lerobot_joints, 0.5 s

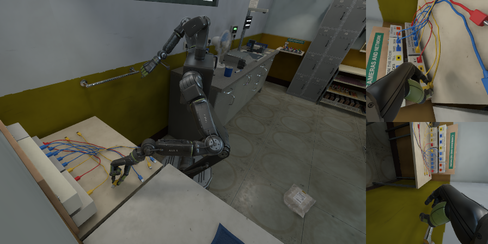R joints -25 134 3 131 -57 -9 109, 444 -217 248, 68 -7 -73, 9 100 -1, 13, tips 15 27 125, 15 67 125, 6 44 74, -10 40 66, -22 39 59. L joints -39 38 39 112 29 -42 -31, 312 603 70, 15 67 -73, -98 21 -1, 3, tips 15 -34 124, 16 -58 126, 7 -45 62, -10 -43 56, -22 -42 50. Torso joints 427. Base. Camera 11 1014 763, 5 -80 -59, -99 -13 9
{"right_j1.pos": -25.4, "right_j2.pos": 134.1, "right_j3.pos": 3.1, "right_j4.pos": 131.3, "right_j5.pos": -56.6, "right_j6.pos": -9.4, "right_j7.pos": 108.9, "right_grip.pos": 14, "right_thumb_x.pos": 15.4, "right_thumb_y.pos": 27.1, "right_thumb_z.pos": 124.8, "right_index_x.pos": 15.3, "right_index_y.pos": 66.9, "right_index_z.pos": 125.4, "right_middle_x.pos": 6.4, "right_middle_y.pos": 43.6, "right_middle_z.pos": 74.0, "right_ring_x.pos": -10.2, "right_ring_y.pos": 40.1, "right_ring_z.pos": 65.8, "right_little_x.pos": -21.6, "right_little_y.pos": 39.4, "right_little_z.pos": 59.4, "left_j1.pos": -39.1, "left_j2.pos": 38.4, "left_j3.pos": 38.9, "left_j4.pos": 112.5, "left_j5.pos": 29.3, "left_j6.pos": -41.9, "left_j7.pos": -30.9, "left_grip.pos": 3, "left_thumb_x.pos": 15.4, "left_thumb_y.pos": -34.1, "left_thumb_z.pos": 123.8, "left_index_x.pos": 15.8, "left_index_y.pos": -58.3, "left_index_z.pos": 125.5, "left_middle_x.pos": 6.8, "left_middle_y.pos": -45.2, "left_middle_z.pos": 62.2, "left_ring_x.pos": -10.1, "left_ring_y.pos": -43.3, "left_ring_z.pos": 55.8, "left_little_x.pos": -22.2, "left_little_y.pos": -41.8, "left_little_z.pos": 50.4, "t1.pos": 426.5, "forward.pos": 0.0, "left.pos": 0.0, "turn_left.pos": 0.0}

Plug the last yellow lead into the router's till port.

{"right_j1.pos": -25.4, "right_j2.pos": 134.1, "right_j3.pos": 3.0, "right_j4.pos": 131.3, "right_j5.pos": -56.7, "right_j6.pos": -9.4, "right_j7.pos": 109.0, "right_grip.pos": 13, "right_thumb_x.pos": 15.4, "right_thumb_y.pos": 27.5, "right_thumb_z.pos": 124.3, "right_index_x.pos": 15.1, "right_index_y.pos": 66.6, "right_index_z.pos": 125.1, "right_middle_x.pos": 6.3, "right_middle_y.pos": 43.4, "right_middle_z.pos": 73.8, "right_ring_x.pos": -10.3, "right_ring_y.pos": 40.1, "right_ring_z.pos": 65.6, "right_little_x.pos": -21.4, "right_little_y.pos": 39.4, "right_little_z.pos": 59.5, "left_j1.pos": -59.9, "left_j2.pos": 61.3, "left_j3.pos": 37.3, "left_j4.pos": 95.8, "left_j5.pos": 69.0, "left_j6.pos": -12.4, "left_j7.pos": -53.0, "left_grip.pos": 1, "left_thumb_x.pos": 17.5, "left_thumb_y.pos": -48.2, "left_thumb_z.pos": 118.8, "left_index_x.pos": 18.4, "left_index_y.pos": -42.8, "left_index_z.pos": 119.0, "left_middle_x.pos": 6.8, "left_middle_y.pos": -45.2, "left_middle_z.pos": 63.0, "left_ring_x.pos": -10.3, "left_ring_y.pos": -42.9, "left_ring_z.pos": 55.3, "left_little_x.pos": -21.9, "left_little_y.pos": -41.8, "left_little_z.pos": 50.3, "t1.pos": 426.3, "forward.pos": 0.0, "left.pos": 0.0, "turn_left.pos": 0.0}
